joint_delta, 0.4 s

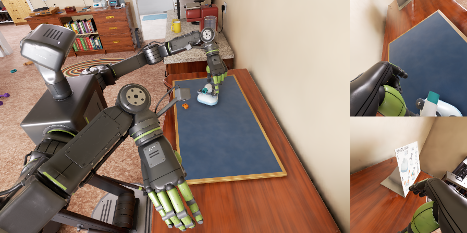R joints 149 59 -119 117 -106 116 -58, 423 -389 1218, 35 -14 -93, 14 -97 20, 96, tips 15 -12 123, 21 106 124, 4 106 125, -13 107 122, -28 104 102. L joints 94 34 -71 54 111 -89 -54, 589 204 1089, -1 2 -100, -20 98 2, 60, tips 15 4 124, 15 -98 126, 6 -43 74, -10 -40 66, -21 -39 59. Torso joints 410. Base. Camera 422 -602 1619, -2 75 -66, 100 -4 -9

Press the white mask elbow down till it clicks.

L487508502512498509498501t501500500i500500500m500500500r500500500l501500499 B500500500
